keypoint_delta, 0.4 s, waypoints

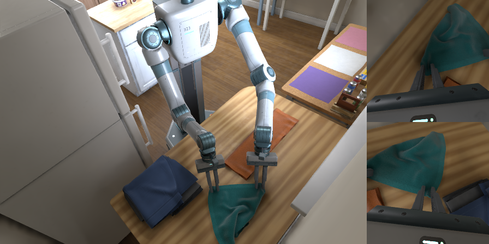R 16 1083 476, 8 88 -48, -98 0 -18, 19. L 230 1082 479, -6 85 -53, -99 0 12, 20. Base. Camera 1882, -9 76 64, 99 12 0

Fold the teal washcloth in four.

R510504501487500500512500504 L490503501513501499488501502 B500500500
